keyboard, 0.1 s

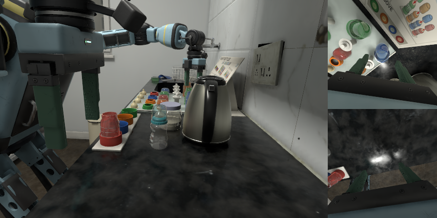R -117 96 257, 0 100 1, -7 1 -100, 89. L 140 142 936, 1 100 -1, 53 -1 -85, 75. Base. Camera 276, 1 27 96, 100 -3 0

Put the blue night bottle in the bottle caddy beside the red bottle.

L> a1 f4
